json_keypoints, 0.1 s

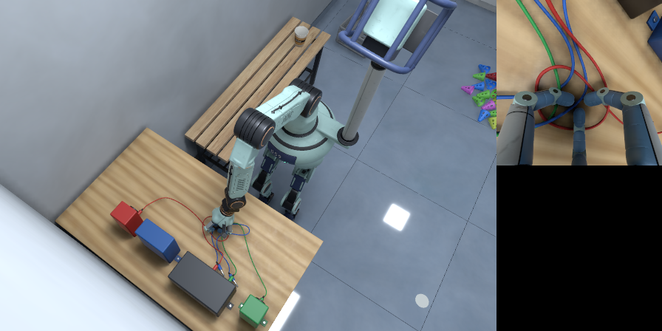R 510 -48 4, 36 -16 -92, 4 -98 19, 18, tips 0 -17 132, 14 8 132, -15 9 132. Base. Camera 861 332 1551, -39 -25 -89, -57 82 2
{"arm": {"points": [466.8, -28.6, 114.6, 509.5, -29.8, 0.8, 511.1, -66.8, 8.1], "thumb": [0.0, -17.0, 132.0], "index": [14.2, 8.2, 132.1], "middle": [-14.9, 8.7, 132.1]}, "base": [0.0, 0.0, 0.000]}

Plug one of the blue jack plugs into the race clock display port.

{"arm": {"points": [466.8, -28.4, 110.5, 509.6, -32.5, -2.7, 511.0, -64.3, 3.6], "thumb": [0.0, -12.0, 133.0], "index": [10.2, 6.2, 133.1], "middle": [-10.9, 6.7, 133.1]}, "base": [0.2, -0.1, 0.000]}
